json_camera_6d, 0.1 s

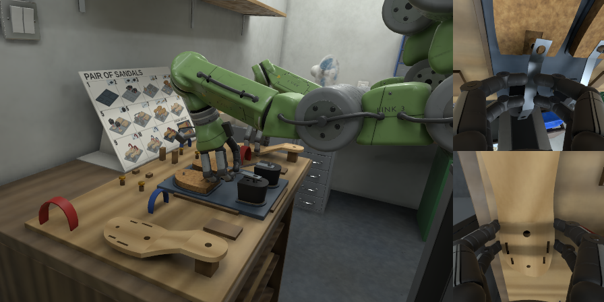R 106 -10 1069, -7 94 33, -42 27 -86, 72, tips 18 -46 147, 18 41 146, -18 45 147, -18 -49 146. L 4 62 730, 32 87 38, 29 -47 83, 6, tips 18 13 128, 18 -9 128, -18 -13 130, -18 15 131. Base. Camera 365, 7 -94 -33
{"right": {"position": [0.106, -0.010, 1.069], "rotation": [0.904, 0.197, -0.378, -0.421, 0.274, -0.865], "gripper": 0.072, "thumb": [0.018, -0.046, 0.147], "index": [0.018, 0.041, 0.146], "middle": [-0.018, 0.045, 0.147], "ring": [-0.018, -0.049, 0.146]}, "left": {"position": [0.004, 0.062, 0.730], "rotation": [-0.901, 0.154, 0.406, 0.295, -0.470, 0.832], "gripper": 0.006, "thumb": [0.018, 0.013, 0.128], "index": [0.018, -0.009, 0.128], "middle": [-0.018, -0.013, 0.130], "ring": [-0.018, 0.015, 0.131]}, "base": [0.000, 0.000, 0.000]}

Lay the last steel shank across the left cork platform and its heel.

{"right": {"position": [0.106, -0.009, 1.069], "rotation": [0.904, 0.199, -0.378, -0.421, 0.274, -0.865], "gripper": 0.057, "thumb": [0.019, -0.020, 0.143], "index": [0.019, 0.001, 0.134], "middle": [-0.017, 0.002, 0.135], "ring": [-0.017, 0.000, 0.134]}, "left": {"position": [0.004, 0.064, 0.731], "rotation": [-0.904, 0.204, 0.376, 0.220, -0.532, 0.818], "gripper": 0.006, "thumb": [0.018, 0.013, 0.129], "index": [0.018, -0.008, 0.128], "middle": [-0.018, -0.009, 0.128], "ring": [-0.018, 0.008, 0.128]}, "base": [0.000, 0.000, 0.000]}
